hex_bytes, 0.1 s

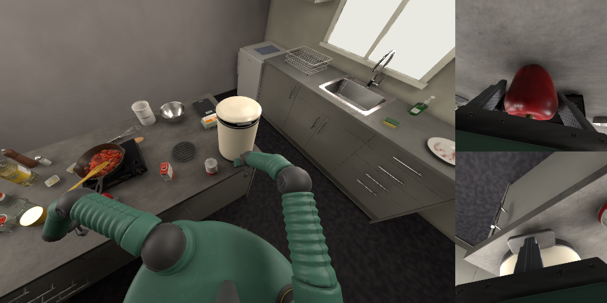R 90 852 512, -7 91 42, -99 0 -17, 0. L -687 864 280, 1 69 72, -100 0 1, 96. Base. Head 23 54. Camera 1809, 0 81 58, 100 0 0

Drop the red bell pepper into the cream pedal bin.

819802838800800800FFF8037FE80480080080027B800800800800800
